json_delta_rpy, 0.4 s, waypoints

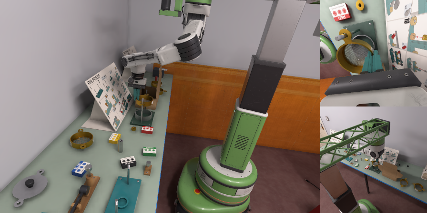R 551 232 133, 0 0 -100, 97 25 0, 4. Base. Camera 109 1141 586, 27 -85 -44, -93 -35 10

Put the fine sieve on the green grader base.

{"arm": {"position": {"x": -0.4, "y": -0.3, "z": -57.7}, "grip": 0.00}}
